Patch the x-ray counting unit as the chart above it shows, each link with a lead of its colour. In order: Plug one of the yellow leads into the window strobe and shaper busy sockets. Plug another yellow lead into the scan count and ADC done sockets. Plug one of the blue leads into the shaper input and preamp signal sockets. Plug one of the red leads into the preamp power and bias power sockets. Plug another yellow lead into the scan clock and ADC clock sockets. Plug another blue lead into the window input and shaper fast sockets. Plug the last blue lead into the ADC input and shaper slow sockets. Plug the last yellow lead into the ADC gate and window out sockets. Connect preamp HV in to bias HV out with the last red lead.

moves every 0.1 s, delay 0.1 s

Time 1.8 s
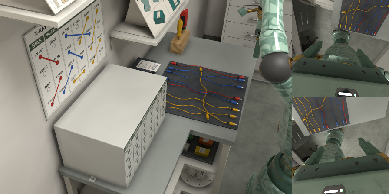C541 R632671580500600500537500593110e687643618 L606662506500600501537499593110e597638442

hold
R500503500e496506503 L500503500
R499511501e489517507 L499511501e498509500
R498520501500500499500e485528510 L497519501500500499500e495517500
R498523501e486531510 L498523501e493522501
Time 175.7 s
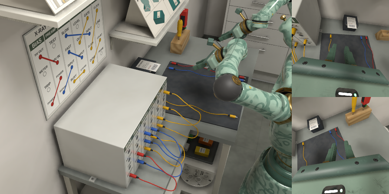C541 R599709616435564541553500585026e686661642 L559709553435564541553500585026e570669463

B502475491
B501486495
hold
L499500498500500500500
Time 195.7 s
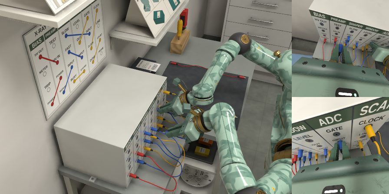C541 R515732498429564529538500593012e596673536 L521710443429564528537500593012e566683357

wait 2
R498500500
R501499499
R502499499
R502499499500500501500
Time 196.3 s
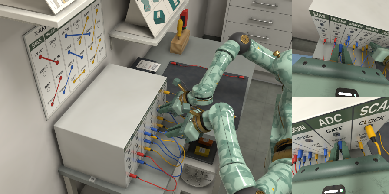C541 R515732498429564529538500593012e596673536 L521710443429564528537500593012e566683357

hold
hold
R502499499500500500514
hold
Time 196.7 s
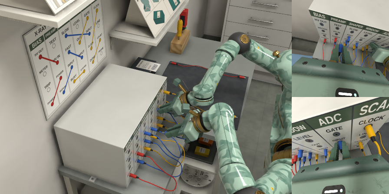C541 R515732498428563529538500593012e596672536 L521710443429564528537500593012e566683357

hold
hold
hold
R503497499
R507494497 L501500501
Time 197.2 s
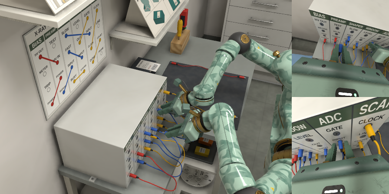C541 R516732497428563529538500593026e596672536 L521710443429564528537500593012e566683357

R512489495 L500502504
R518484494 L498505509
R524479495 L495509518
R529476497 L493513526500501501500
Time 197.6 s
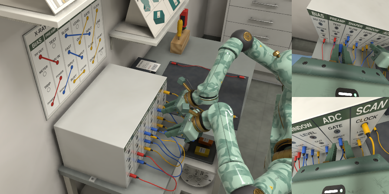C541 R521726495428563529537500593026e600666536 L520711446429565528537500593012e563681361

R533474502500500499500e518480512 L490516530
R536472506 L487516529
R535474509500500499500 L486513523
R531477510500500499500 L487510515
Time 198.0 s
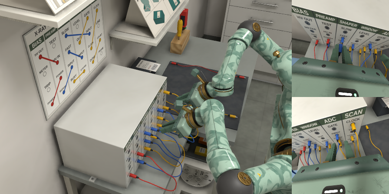C541 R535716496428564529537500593026e608658542 L515718458429564528537500593012e556680371

R523484508 L490506508
R515489505 L493503504
R507495502 L496500501
L499500500
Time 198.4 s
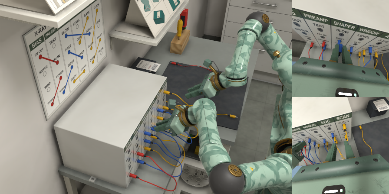C541 R543710499429564528537500593026e614654545 L511721461429564529537500593012e554681374

hold
hold
hold
L498499500
L496498500
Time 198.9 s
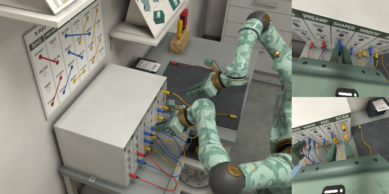C541 R544710499429564529537500593026e614654545 L511721461429564529538500593012e554681374

L492498501
L490498502
L489498503
L491498503
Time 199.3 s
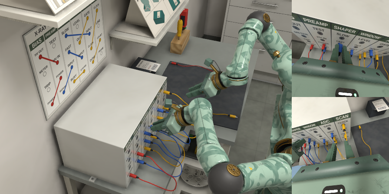C541 R544709499429564529537500593026e614654545 L507720461429564529537500593012e554681375

L492499503
L493499504
L492500503
L491501503
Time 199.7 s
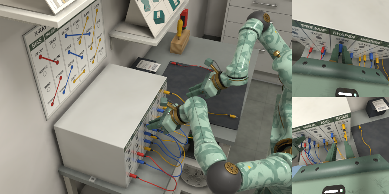C541 R544709499429564529537500593026e614654545 L504720463429564529537500593012e553682376

L491501503
L491501503
hold
hold
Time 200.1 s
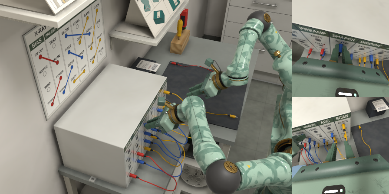C541 R544709499429564529537500593026e614654545 L502720463429565529537500593012e552682377

hold
R499500501 L499500500
L502500499
hold
L502500499
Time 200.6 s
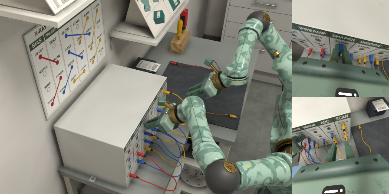C541 R543710500429564529537500593026e614654546 L502720463429564529537500593012e552682377

hold
hold
L502500499500500499514
hold
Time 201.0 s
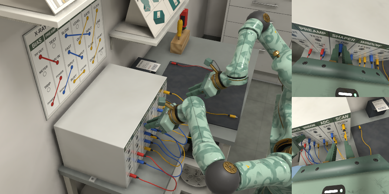C541 R543709499429564529537500593026e614654546 L502720463429564529538500593025e552682377

L502499499500500500500
hold
L501499500
R503500504 L503496499
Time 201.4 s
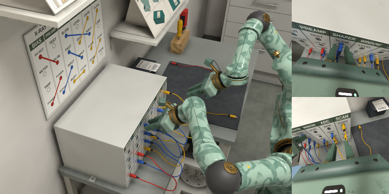C541 R544709499429564529537500593026e614654545 L503720463429564529538500593026e552682376

R505499510 L507493497
R509499520 L514487495
R512500529 L521483493
R515500537 L530481494
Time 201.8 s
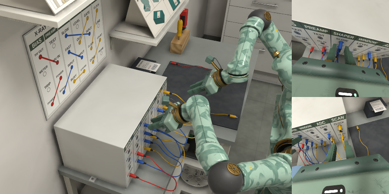C541 R547710507429564528537500593026e618654553 L508715461429564529538500593026e555680374

R517499542 L537483498
R518500544 L540487502
R518500543 L539492505
R517500539 L531496505
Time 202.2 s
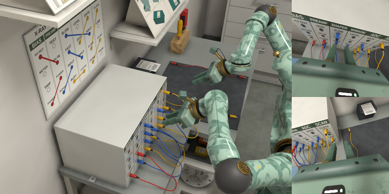C541 R554710525429564528537500593026e630657568 L524710461429564529538500593026e558674374

R514500533 L520498504
R510500524e518511520 L510499502
R506499515e510510513
R503499507e504506507 L501500500e502496501
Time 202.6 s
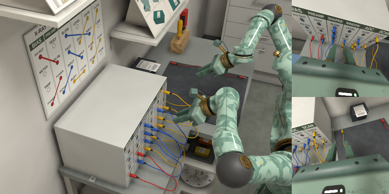C541 R558710535429564528537500593026e638661577 L529710463429564529538500593026e558672376

hold
hold
hold
B500500499
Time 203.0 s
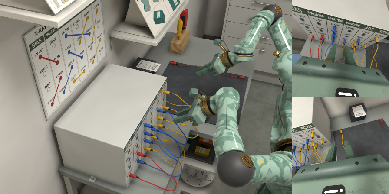C541 R558710536429564528537500593026e639662578 L529710463429564529538500593026e559671376

B500497489
B501492472
R502500502 B501487455
B501485447
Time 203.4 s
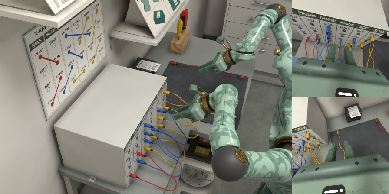C541 R563710543430564532542500591026e643661580 L530710471431564533543500590026e556671381

B500485447
B500488458
B500493475
hold
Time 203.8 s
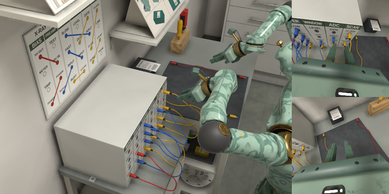C541 R579710562435564541554500584026e664662588 L536710496435564541554500584026e549671403

hold
hold
hold
hold
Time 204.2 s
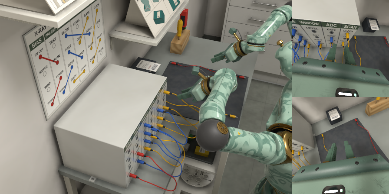C541 R579710563436564542554500584026e666662589 L536710496436564542555500584026e549671405

hold
R500499500
R496499504500498500500 L502500500500497499500
R491500509500496500500 L504502500499492498500
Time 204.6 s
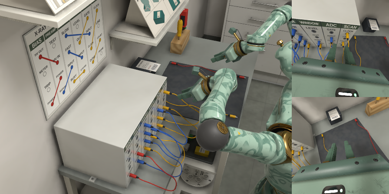C541 R578710563435564541553500585026e666662589 L536710496436564541554500584026e549671406

R482500518500493500500 L506504500498486497500
R474499526500490500500 L508506499497479495500
R470499530500489501500 L509509496497474493500
R471500529500489501500 L509510493498470492500
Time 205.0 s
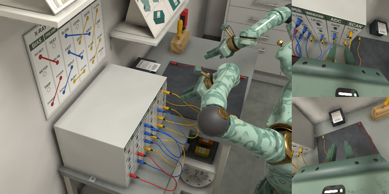C541 R569710573431565533543500590026e667669594 L539713496432570520529500596026e550664418

R478499521500491501500 L509510490499468492500
R486498513500494501500 L509510489500468491500
R494498506 L509511489501469491500
R498499502500499500500 L508511489502469491500
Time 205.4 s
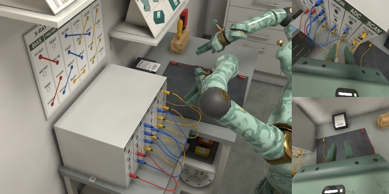C541 R562710579428564526535500594026e666673596 L542717492438578494489499599026e552661428

L509510490503469492500
L510510491503468492500
L512511493504469493500
L513511496504469495500
